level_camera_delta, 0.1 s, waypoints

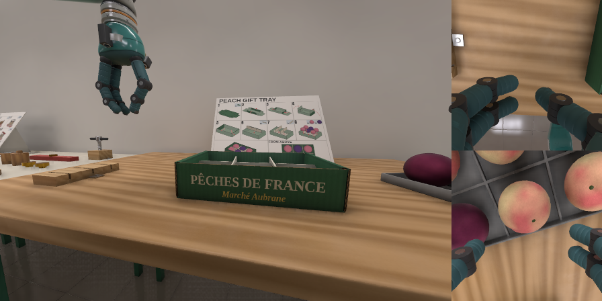R 403 4 216, -2 100 1, -25 0 -97, 79, tips 0 -49 146, 12 48 147, -12 48 147. L -208 -55 326, 0 100 1, 98 0 -21, 15, tips 0 17 146, 12 -16 147, -12 -15 147. Base. Camera 116, 0 12 99, 100 0 0

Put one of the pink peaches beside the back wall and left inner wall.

R522506492498494499501t500500500i500500500m500500499 L500500500499500500501t500500500i500500500m500500500 B500500500
